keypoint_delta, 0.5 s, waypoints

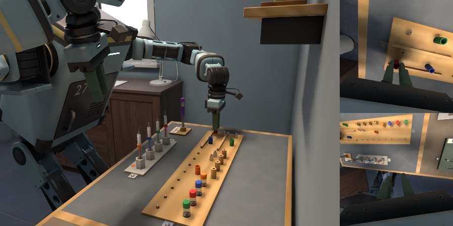R -160 132 593, 10 97 22, -16 24 -96, 26. L 179 380 1025, 0 100 0, -40 0 -92, 15. Base. Camera 414, -1 30 96, 100 2 0

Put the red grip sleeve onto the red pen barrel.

R500500500 L430360471503500504498500494
